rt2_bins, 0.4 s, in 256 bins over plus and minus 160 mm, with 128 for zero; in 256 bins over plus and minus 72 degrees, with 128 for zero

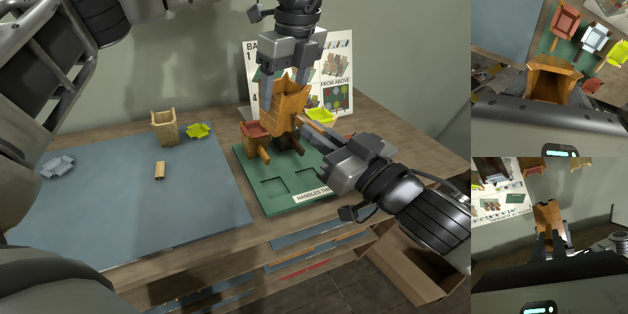R 457 52 1096, 55 84 0, -84 55 0, 13. L 506 127 1116, 0 1 -100, 83 -55 0, 71. Base. Head 26 45. Camera 113 36 1340, 63 32 -71, 45 -90 0

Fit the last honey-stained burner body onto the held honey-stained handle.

0 132 134 128 128 128 128 255 128 128 128 128 128 128 113 128 128 128 128 128
